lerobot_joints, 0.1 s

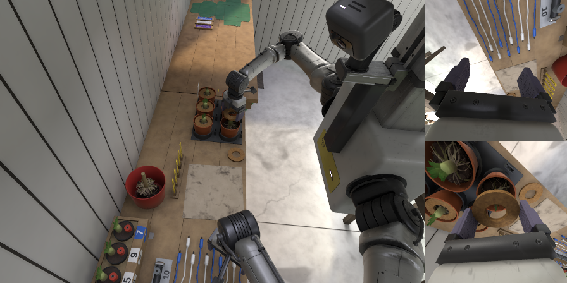R joints 72 77 -87 126 78 -80 4, 378 -370 160, 0 0 -100, -71 71 0, 82. L joints 119 64 -125 132 93 -75 -56, 379 287 249, 0 0 -100, 87 -50 0, 94. Torso joints 510. Base. Camera 449 498 956, 1 -65 -76, -100 -8 6
{"right_j1.pos": 72.0, "right_j2.pos": 77.4, "right_j3.pos": -87.5, "right_j4.pos": 125.9, "right_j5.pos": 77.9, "right_j6.pos": -80.1, "right_j7.pos": 4.3, "right_grip.pos": 88, "left_j1.pos": 118.7, "left_j2.pos": 63.6, "left_j3.pos": -124.9, "left_j4.pos": 132.2, "left_j5.pos": 93.4, "left_j6.pos": -75.3, "left_j7.pos": -55.6, "left_grip.pos": 99, "t1.pos": 510.0, "forward.pos": 0.0, "left.pos": 0.0, "turn_left.pos": 0.0}

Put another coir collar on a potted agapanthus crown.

{"right_j1.pos": 69.0, "right_j2.pos": 76.3, "right_j3.pos": -88.9, "right_j4.pos": 124.4, "right_j5.pos": 74.7, "right_j6.pos": -77.1, "right_j7.pos": 4.6, "right_grip.pos": 85, "left_j1.pos": 118.7, "left_j2.pos": 63.6, "left_j3.pos": -124.9, "left_j4.pos": 132.3, "left_j5.pos": 93.4, "left_j6.pos": -75.3, "left_j7.pos": -55.6, "left_grip.pos": 99, "t1.pos": 510.0, "forward.pos": 0.0, "left.pos": -0.2, "turn_left.pos": 0.0}
